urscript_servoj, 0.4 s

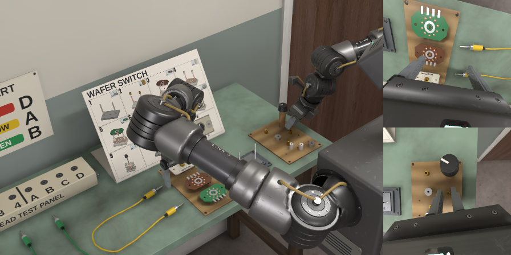R joints 98 36 -107 111 -63 -22 -30, 579 -215 49, 43 10 -90, 21 -98 0, 20. L joints 109 24 -121 91 -67 17 154, 570 227 76, 0 0 -100, 4 100 0, 100. Torso joints 669. Base. Camera -419 842 1120, 67 -44 -60, -58 -81 -6
servoj([1.7041, 0.6306, -1.8738, 1.9412, -1.0972, -0.3756, -0.5292]) # right
rq_move(209) # right
servoj([1.9036, 0.4245, -2.1036, 1.5951, -1.1688, 0.2968, 2.6806]) # left
rq_move(23) # left
set_torso([0.669])
set_base([0.000, 0.000, 0.0000])

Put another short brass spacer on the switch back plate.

servoj([1.6839, 0.6206, -1.8796, 1.9323, -1.0884, -0.3996, -0.5296]) # right
servoj([1.9032, 0.4239, -2.1039, 1.5936, -1.1688, 0.2974, 2.6796]) # left
set_base([0.000, 0.000, 0.0001])
